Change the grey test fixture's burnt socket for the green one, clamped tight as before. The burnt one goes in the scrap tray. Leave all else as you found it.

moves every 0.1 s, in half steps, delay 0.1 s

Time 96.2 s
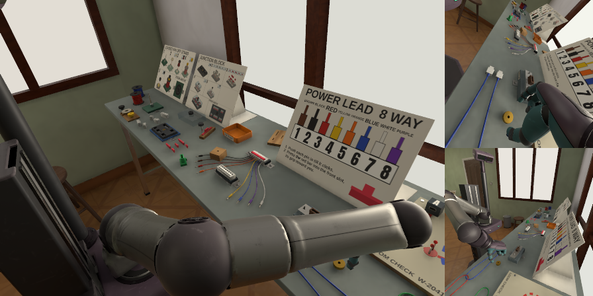C531 R555642360500600500476500597038t515511624i515584625m506544571r490540562l478539555e484569308

R490478570500578500500m500499503r500501503
R487488592500604500500r500500502l501500502
R485494609500622500500r500500501
R484498613500628500500l501500502
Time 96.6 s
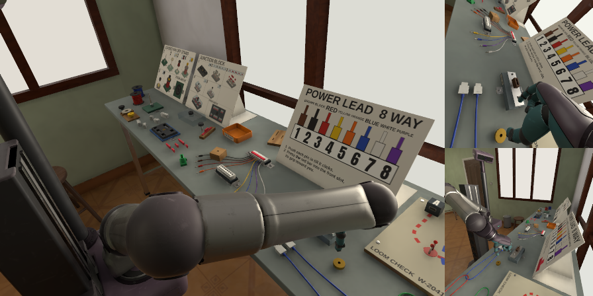C531 R554640371500600499516501599038t515510624i515583625m506543574r490541565l479539558e478560310

R485502604501620498500
R488504589501602496500l500500501
R490510562501574496500
R494514538501548496500
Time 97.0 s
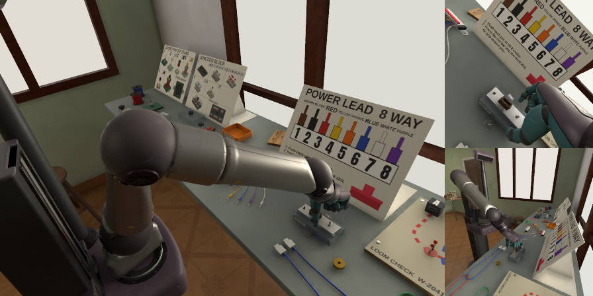C531 R552641388498600499571502570038t515510624i515583625m506543574r490540566l479539559e470541330

R496516520501526496500
R498516508
hold
hold
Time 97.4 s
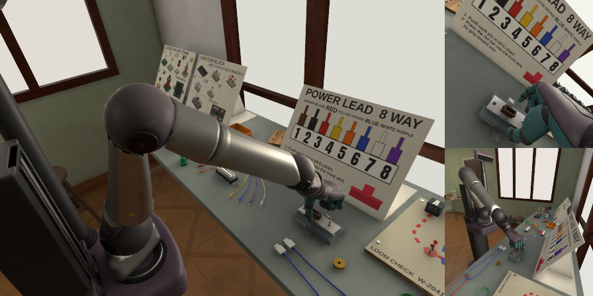C531 R552643391500600500581500558038t515510624i515583625m506543574r490540566l479539559e469537342

hold
hold
R498510499t500505500i500494500
R500520500
R499528502t500505500i500495500
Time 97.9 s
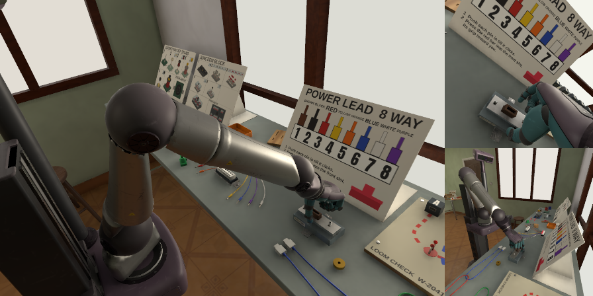C531 R552644391500600500581500558036t515511624i515582625m506543574r490540566l479539559e469537342

R500528500t500504500i500495500
Rt500503500
R498510499t501503500i500496500
Rt500504500i499496500
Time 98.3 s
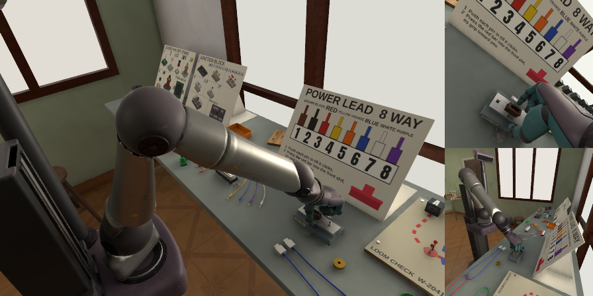C531 R552648391500600500581500558026t515517624i515574625m506543574r490540566l479539559e473539342

Rt500504500i500496500
Rt500504500i500496500
Rt500504500i500495500
Rt500504500
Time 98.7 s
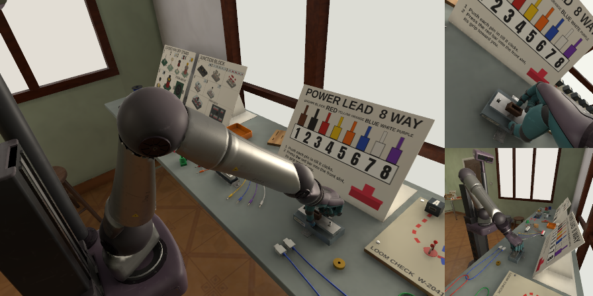C531 R552649391500600500581500558020t515521624i515570625m506543574r490540566l479539559e473539342

Rt500499500i500499500
Rt500503499i500495499m500500499
Rt500508499i501491498m500500497r500500497l500501498
Rt501511498i502488497m500500497l501500497
R498496499m500500497r500500497l501501497
R498490499t501511498i502488497m500500497r500500497l501501498
